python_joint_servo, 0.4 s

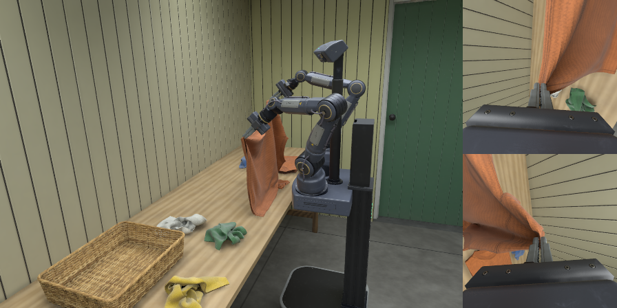R joints 13 -29 20 104 -12 51 -89, 383 -260 1360, 81 0 -59, 59 1 81, 4. L joints -20 -21 8 123 -44 48 -49, 381 199 1234, 73 1 -68, -68 0 -73, 2. Torso joints 571. Base. Camera -236 1719 1612, 40 -87 -28, -91 -41 -5
right.servo_j([0.235, -0.504, 0.346, 1.813, -0.213, 0.891, -1.550])
right.gripper.move(0.004)
left.servo_j([-0.349, -0.368, 0.131, 2.155, -0.768, 0.834, -0.853])
left.gripper.move(0.002)
torso.move(0.571)
base.move(0.000, 0.000, 0.000)

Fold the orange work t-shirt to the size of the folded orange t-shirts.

right.servo_j([0.345, -0.298, 0.425, 1.855, -0.298, 0.688, -1.478])
right.gripper.move(0.001)
left.servo_j([-0.239, -0.108, 0.066, 2.147, -0.968, 0.568, -0.710])
left.gripper.move(0.000)
base.move(0.000, 0.000, 0.001)
